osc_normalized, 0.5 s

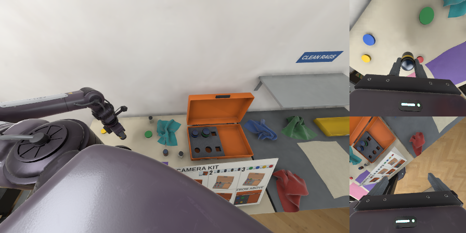R 380 -342 537, 0 0 -100, 0 -100 0, 110. L 218 467 130, 0 0 -100, -18 -98 0, 35. Base. Head 32 54. Camera 115 39 738, 50 30 -81, 52 -85 0

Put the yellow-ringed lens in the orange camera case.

[0.000, 0.000, 0.000, 0.000, 0.000, 0.000, -1.00, 0.343, -0.501, 0.019, -0.005, -0.003, 0.000, 0.52, 0.000, 0.000, 0.000, 0.000, 0.000]
